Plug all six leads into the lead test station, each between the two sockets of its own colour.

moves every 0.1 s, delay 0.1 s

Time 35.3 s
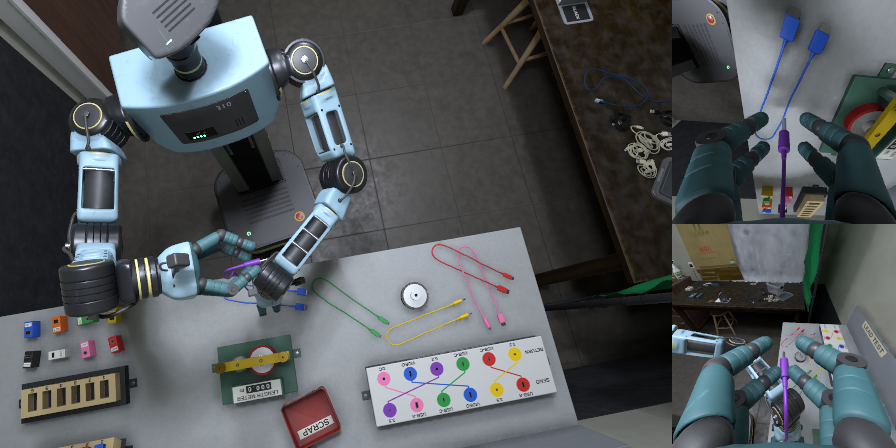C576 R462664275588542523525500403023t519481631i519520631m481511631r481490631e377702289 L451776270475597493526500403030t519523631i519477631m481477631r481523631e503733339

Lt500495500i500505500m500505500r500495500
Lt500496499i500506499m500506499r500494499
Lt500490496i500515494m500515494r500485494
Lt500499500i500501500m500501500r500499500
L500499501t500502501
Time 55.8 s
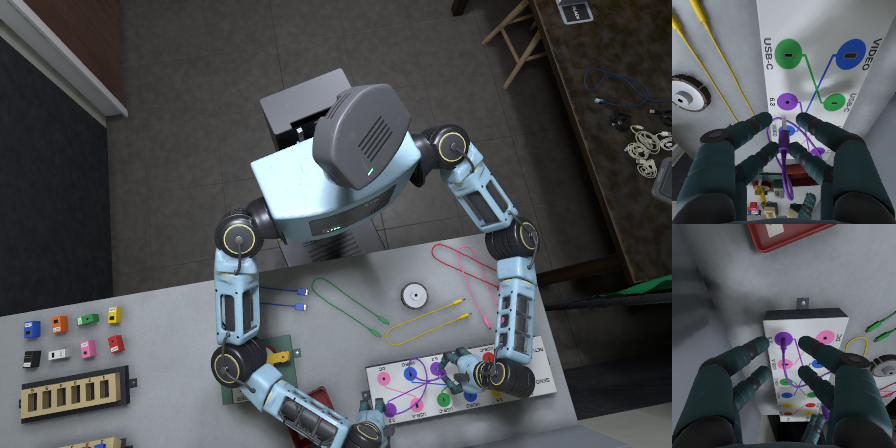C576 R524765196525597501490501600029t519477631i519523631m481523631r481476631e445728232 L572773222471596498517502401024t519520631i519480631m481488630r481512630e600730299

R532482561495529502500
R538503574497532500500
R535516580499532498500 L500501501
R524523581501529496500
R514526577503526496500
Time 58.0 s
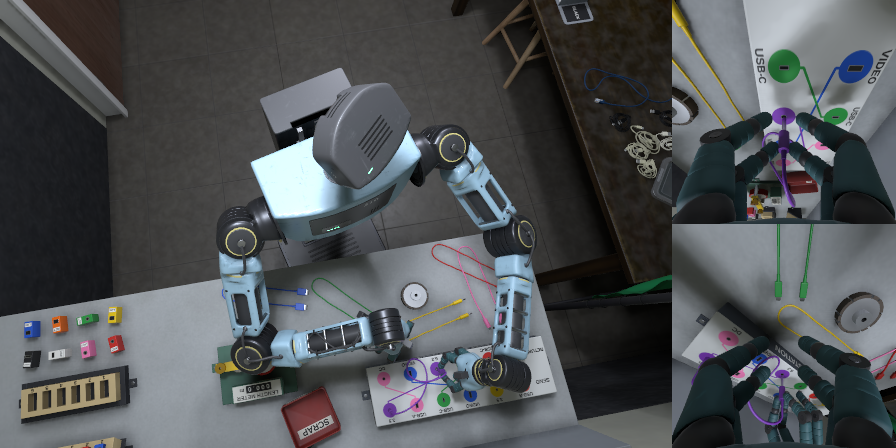C576 R537771242522597487552500586029t519477631i519523631m481523631r481477631e453741239 L573779222470595494517499402024t519520631i519480631m481488630r481512630e601733301

hold
hold
L499499501500500496500
L499498501501500493500
L499500501501500493500
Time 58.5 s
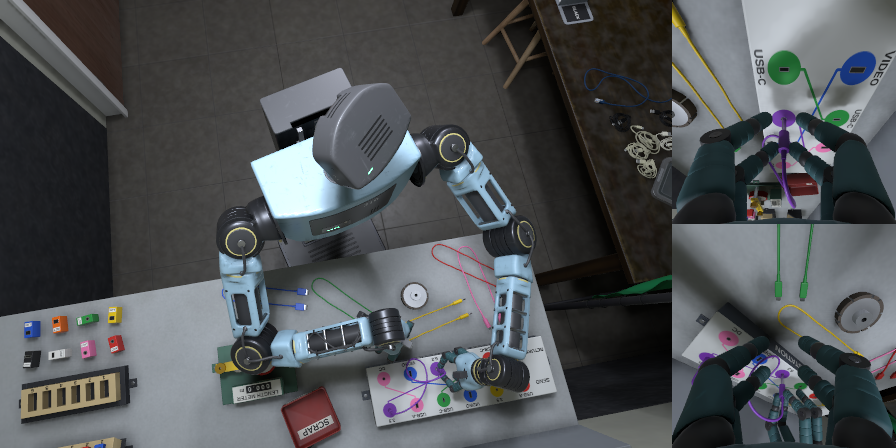C576 R538771241522597487552500586029t519477631i519523631m481523631r481477631e453741239 L573780222472596494517499402024t519520631i519480631m481488630r481512630e600733301

L499504501
L499506501
L500507501
L500508501
L499508501
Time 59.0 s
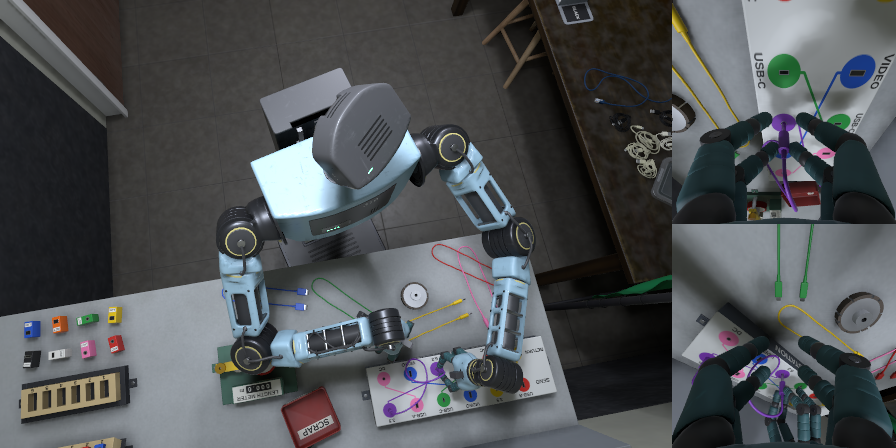C576 R537771241522597487552500586029t519477631i519523631m481523631r481477631e453741239 L573782222476597495517499402024t519520631i519480631m481488630r481512630e600733301

L499509501
L499509501
L500509501
hold
hold
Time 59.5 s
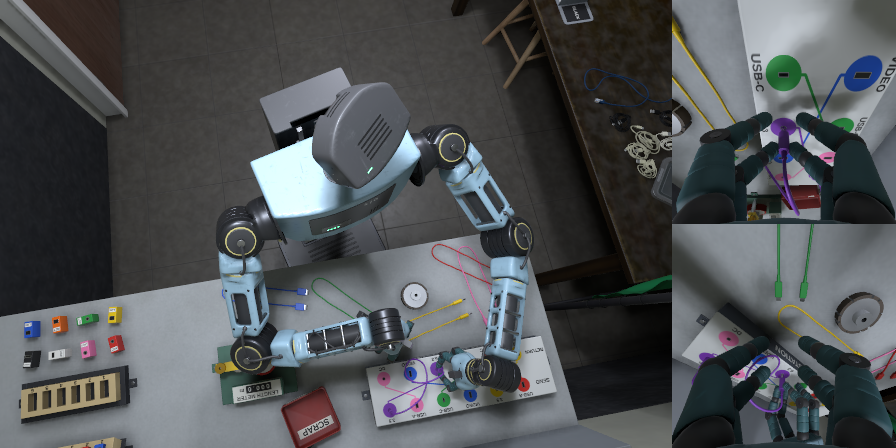C576 R537771242522597487552500586029t519477631i519523631m481523631r481477631e453741239 L573784222476597495517499402024t519520631i519480631m481488630r481512630e599733301

hold
L500501501t500497500i500503500m500494501r500505501
L500499501m500493501r500506501
Lt500498500i500502500m500493501r500507501
Lm500496501
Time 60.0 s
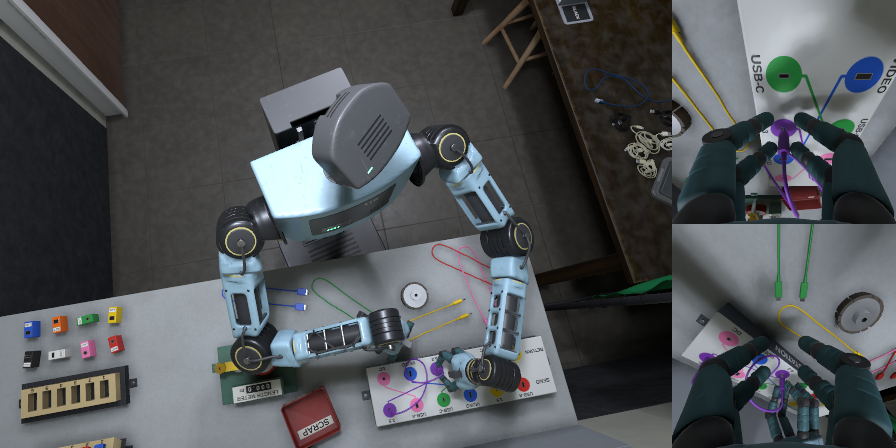C576 R538772241522597487552500586029t519477631i519523631m481523631r481477631e453741239 L573785222476597495517499402019t519517631i519482631m481483631r481517631e599733301

Lm500499500r500501500
Lm500501500r500499500
L499496501
L500494501500500501500
L500492501
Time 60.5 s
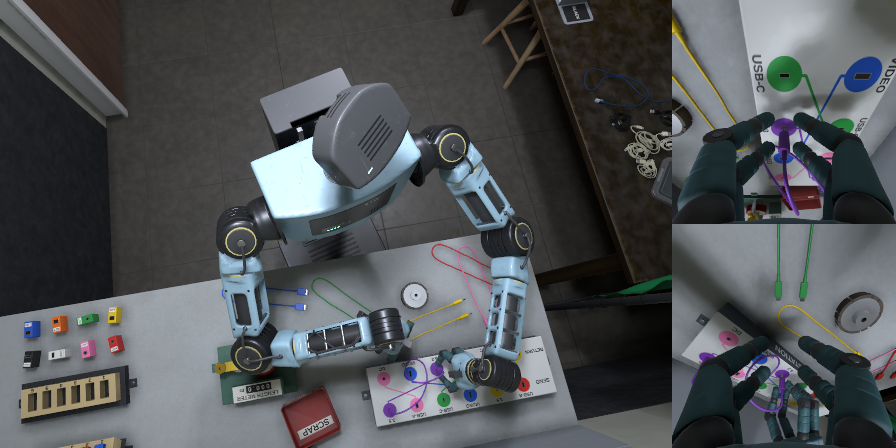C576 R537771241522597487552500586029t519477631i519523631m481523631r481477631e453741239 L573784222476597495517499402019t519517631i519482631m481482631r481518631e600733301

L500491501499500502500
hold
hold
hold
hold
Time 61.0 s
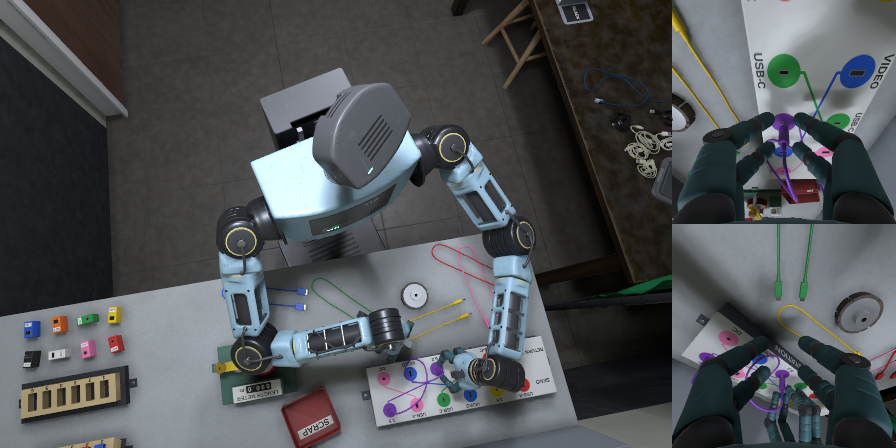C576 R537771241522597487552500586029t519477631i519523631m481523631r481477631e453741239 L573781222474596494517499402019t519517631i519482631m481483631r481518631e600733301

hold
hold
L499499501
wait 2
Lt500502500i500498500m500511499r500489499
hold
Lt500502500
hold
Lm500506499r500494499
L499500501m500509498r500491498
Lm500512496r500489496
Lm500514495r500487494
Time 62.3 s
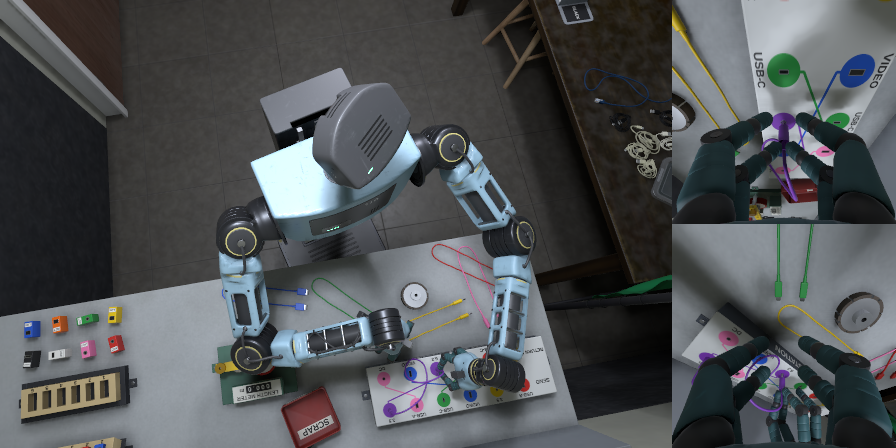C576 R537771242522597487552500586029t519477631i519523631m481523631r481477631e453741239 L573781222474596494517499402023t519520631i519481631m481492632r481509632e600733301

Lm500515493r500485492
Lm500516492
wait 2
L498501501
hold
L498503501
L499505500
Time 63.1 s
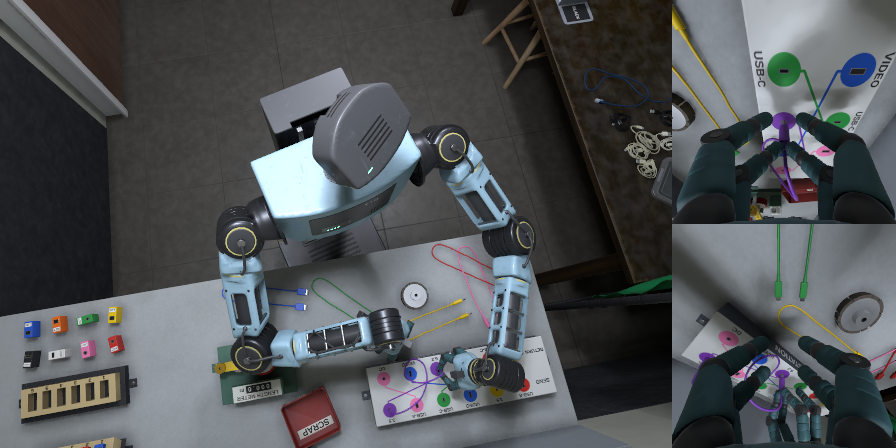C576 R537771242522597487552500586029t519477631i519523631m481523631r481477631e453741239 L573781222474596494517499402023t519520631i519481631m481492631r481509631e600733301

L499507500
L499509500
L499510501m500502498r500495498
L499511501m500503498r500493497
L500512501m500504498r500490497
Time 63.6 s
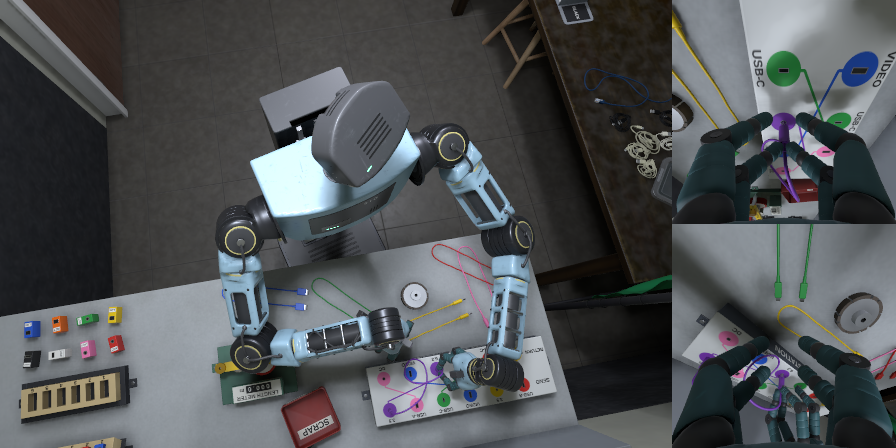C576 R537771242522597486552500586029t519477631i519523631m481523631r481477631e453741239 L572782222473596494517498402023t519520631i519481631m481492630r481509630e600733301

L500513501m500506498r500488496
L500514501m500508499r500487497
L499515501m500510499
L499511501
hold
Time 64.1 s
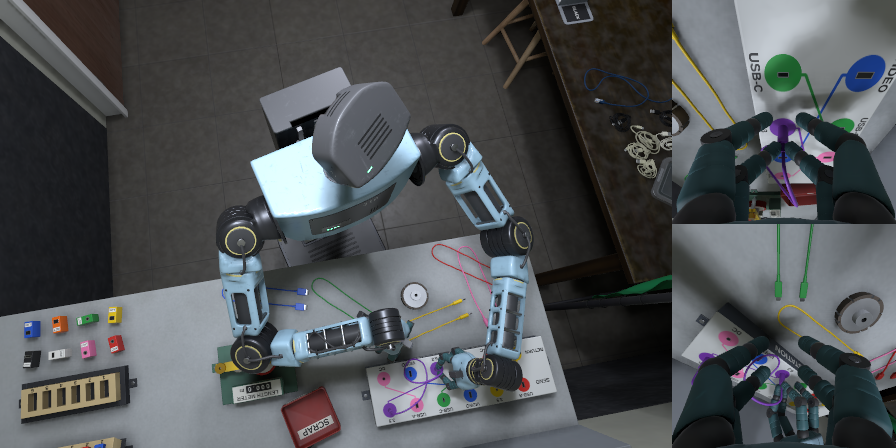C576 R538771242522597487552500586029t519477631i519523631m481523631r481477631e453741239 L573785222473596494518499402023t519520631i519481631m481491631r481508631e599734301

Lm500505498r500498498
Lm500507496r500497496
Lm500509495
Lm500511495r500493495
R498499498500501500500 L499505500t500503500i500497500m500492501r500512501
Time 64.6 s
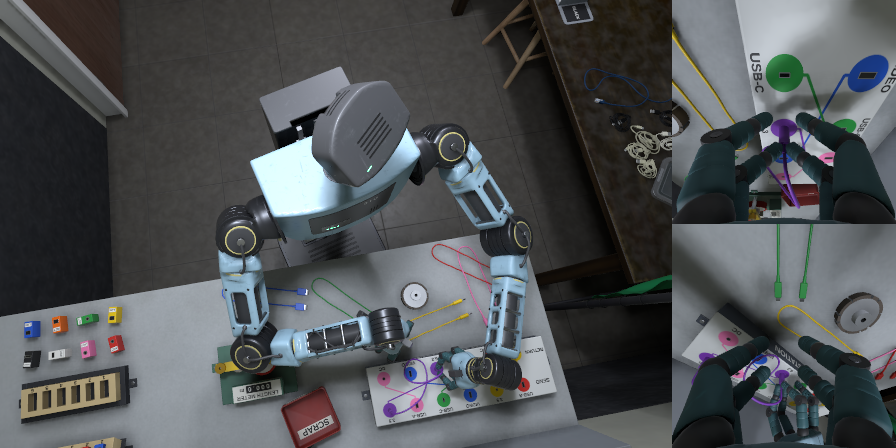C576 R537771242522597486552500586029t519477631i519523631m481523631r481477631e453741239 L572785222473596494517499402023t519520631i519481631m481493629r481510629e599734301

R489498492501505498500 L499501500t500505500i500495500m500478502r500519502
R478496483501511496500 L499497500m500475502r500521502
R463493472500517493500 L500494500m500477501r500512501
R451491464499521492500 L501491502m500495500r500502500
R443489458497522493500 L503485503m500503500r500497500
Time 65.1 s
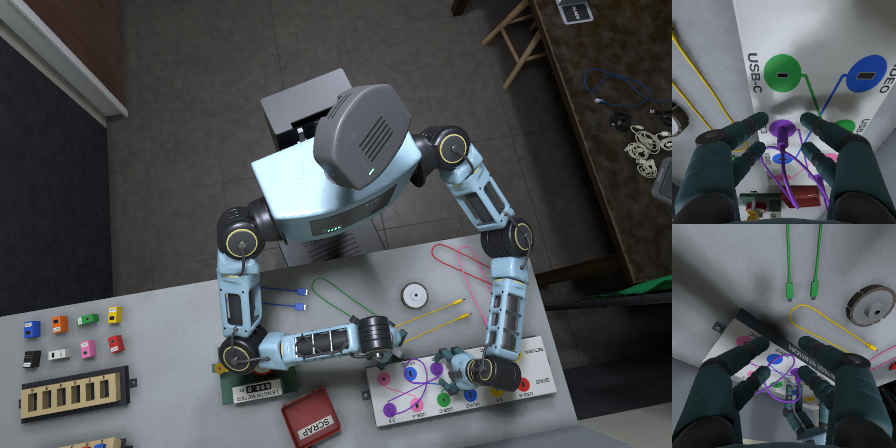C576 R528770234526595483564496577029t519477631i519523631m481523631r481477631e442741239 L573785222474596494517499402033t519524631i519476631m481468631r481528631e600734301

R439489454496522494500 L506477503m500507500
R438489451494522495500 L513465503
R439489451492521496500 L521455505
R441489453491520497500 L526445511500499501500r500499500
R445489456490518498500 L525442520499497502500
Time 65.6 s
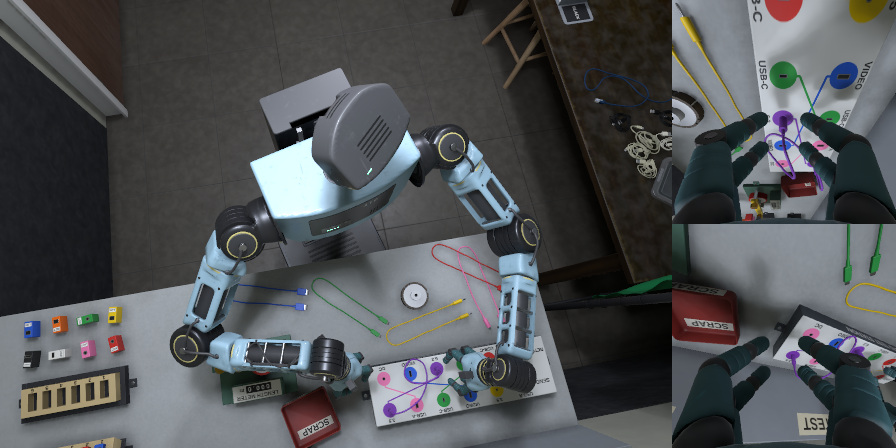C576 R505765214526591469583495556029t519477631i519523631m481523631r481477631e417735243 L578771223474596494518499402033t519525631i519476631m481475631r481525631e604729302

R453491463490516499500 L513454539498492504500e527497533
R463493471490513500500 L498472557498487506500e530510552
R477495482 L486492567498485507500
L479503568499485508500
L479507559501488507500
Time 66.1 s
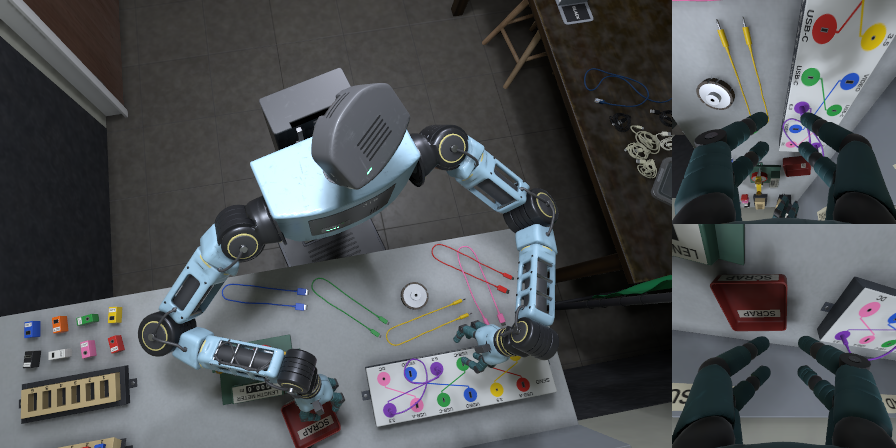C576 R491763203521587455591500542029t519477631i519523631m481523631r481477631e407729248 L578760242469594486533496406033t519525631i519476631m481475631r481525631e615730321

R499500500 L482507547502490506500
L487504531
hold
hold
L499501503
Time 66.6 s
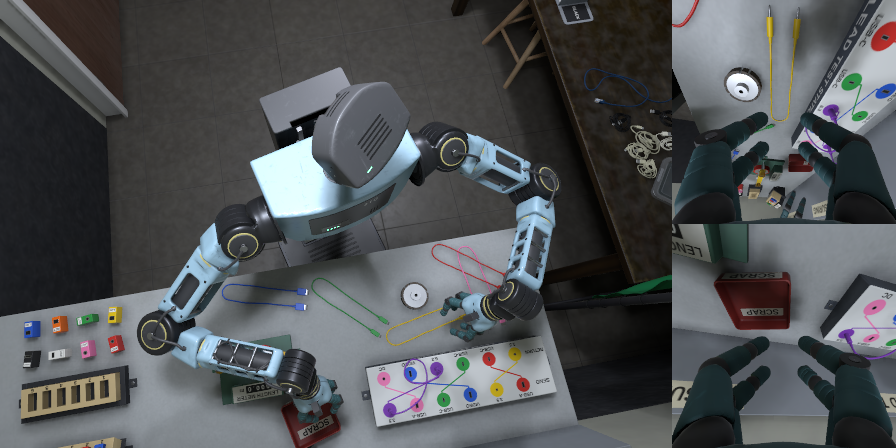C576 R491763203521587455591500542029t519477631i519523631m481523631r481477631e407729248 L574762254466593484541500409033t519525631i519476631m481475631r481524631e618731332

hold
hold
hold
hold
B498502496
B492508485
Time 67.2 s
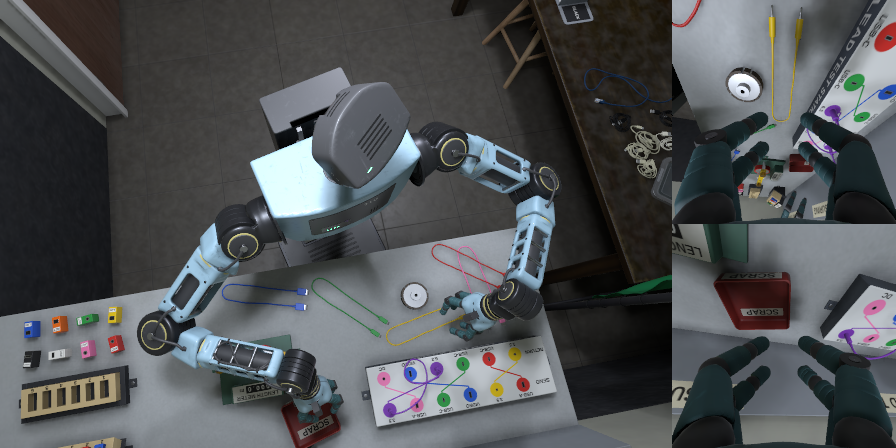C576 R490763203521587455591500541029t519477631i519523631m481523631r481477631e406729248 L573762254466593485541500409033t519525631i519476631m481475631r481525631e618731332

B484517468
B477526452
B471534440
B468538432
B466540428
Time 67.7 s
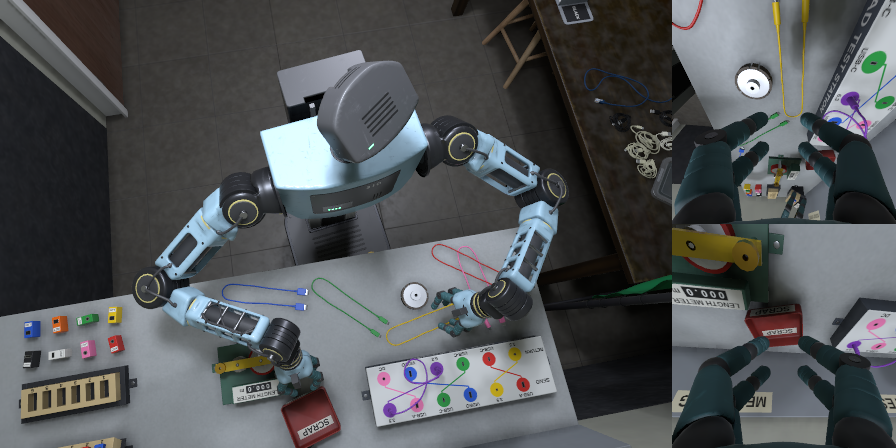C576 R475763223512587452597500525029t519477631i519523631m481523631r481477631e400729282 L566762259464593491524500403033t519525631i519476631m481475631r481524631e624731328

B467539430
B470535437
B475529447
B482521460
B489512477
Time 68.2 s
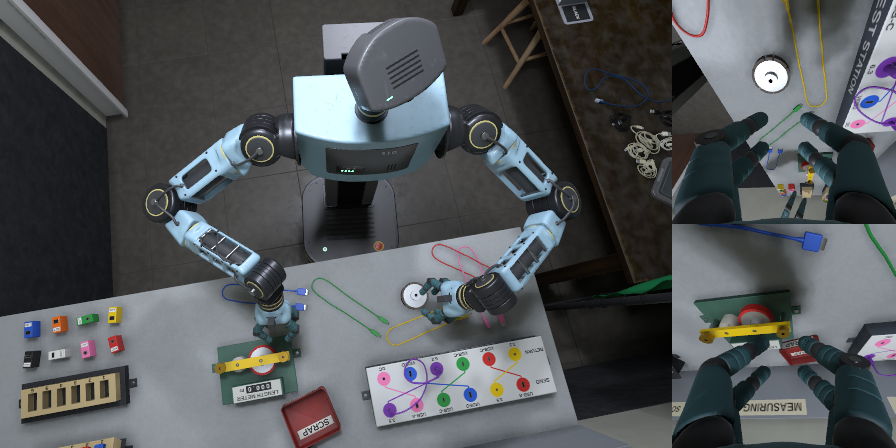C576 R462762250502587450600500503029t519477631i519523631m481523631r481477631e401729323 L558762266462593499503500400033t519525631i519476631m481475631r481524631e629731320

hold
hold
hold
hold
hold
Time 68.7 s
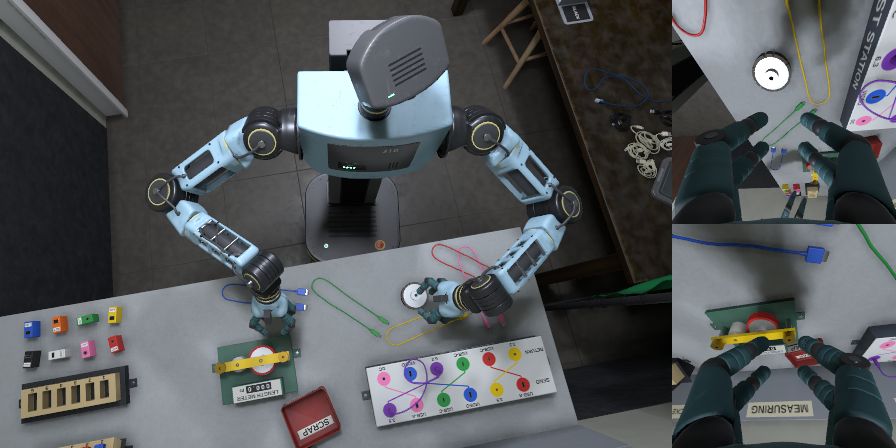C576 R460763250501587450600500502029t519477631i519523631m481523631r481477631e402729325 L557762265463593500502500400033t519525631i519476631m481475631r481524631e629731319

hold
hold
hold
hold
hold
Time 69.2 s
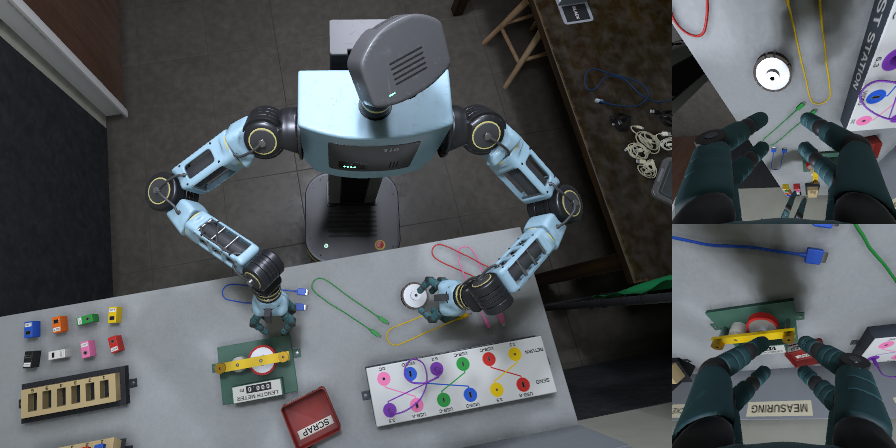C576 R461763251501587450600500502029t519477631i519523631m481523631r481477631e402729326 L558762265462593499502500400033t519525631i519476631m481475631r481525631e629731320

hold
R500503504502505496500t500498500i500502499m500501500r500499500
R500507507505510491500
R500511511509516486500i500502500
R499513514512521482500i500501500
R499513516514525480500
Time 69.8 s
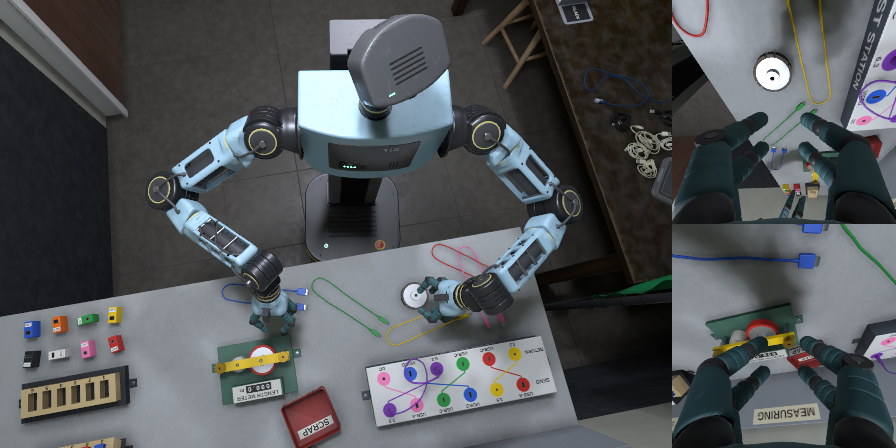C576 R461765253504589455599491491032t519476631i519524631m481524631r481476631e401729327 L558762266462593499502500400033t519525631i519476631m481475631r481524631e629731320

R499513517515528479500
R499512518516529479500
R499511518516530479500
R499510518517530480500
R498508518517530481500
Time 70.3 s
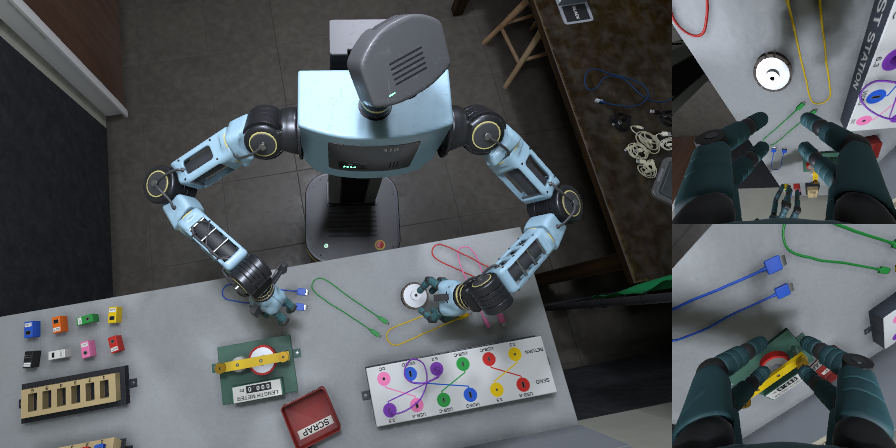C576 R461770260517594470582470451033t519475631i519525631m481524631r481476631e399729332 L558762266462593499502500400033t519525631i519476631m481475631r481524631e629731320

R498507518518530482500
R498506518518530482500
R498506517519530483500
R497506517519530483500
R497506516520530484500
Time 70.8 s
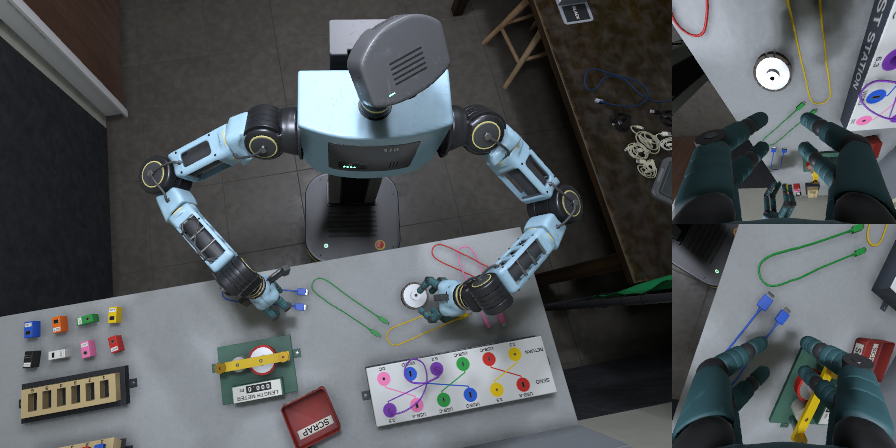C576 R460773267531594484546471416033t519475631i519525631m481524631r481476631e397727337 L558762266462593499502500400033t519525631i519476631m481475631r481525631e629731320

R497507516520529485500
R496508515520528486500
R496510514519526487500
R496512512516523489500
R497513510513518492500
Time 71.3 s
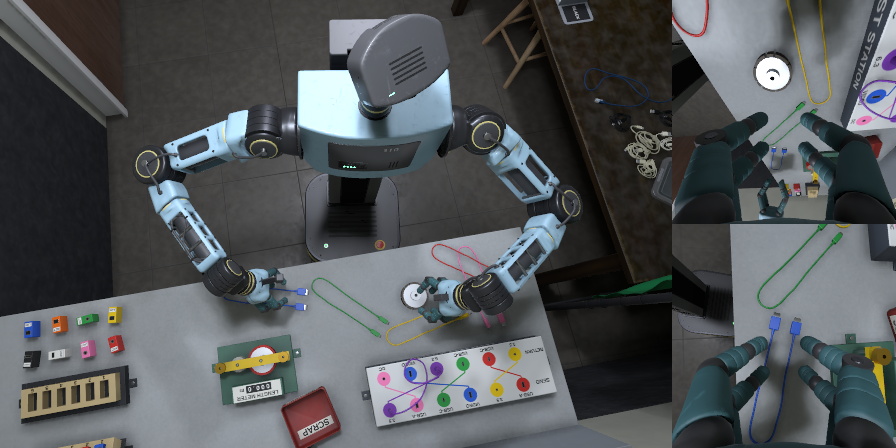C576 R459777272545589494505491401033t519475631i519525631m481524631r481476631e394723342 L558762266462593499502500400033t519525631i519476631m481475631r481525631e629731320

R498510506508512495500
hold
hold
hold
R500500501
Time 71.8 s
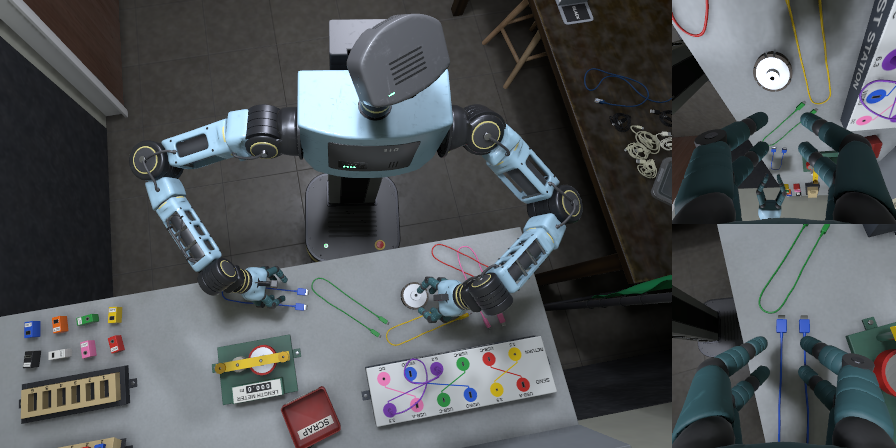C576 R459780274550587496491500400033t519475631i519525631m481524631r481476631e394722343 L558762266462593499502500400033t519525631i519476631m481475631r481524631e629731319

hold
R500500501500500499500
R503503502500500494500
R506507502499500487500
R510513502498500479500
R513517501498500473500
R516520501497501469500
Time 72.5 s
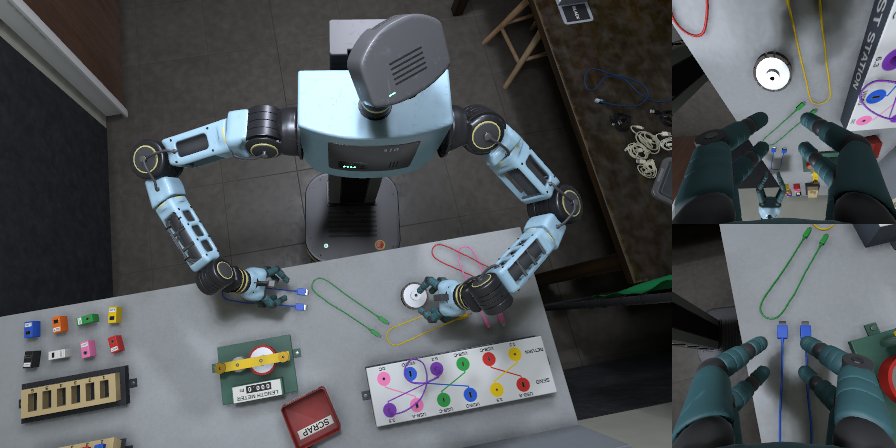C576 R461782275562578495492501400033t519475631i519525631m481524631r481476631e394724345 L558762266462593499502500400033t519525631i519476631m481475631r481525631e629731320

R517522500497502466500
R517524501496502466500
R515524501496502467500
R512523501496501471500
R510521501497501476500
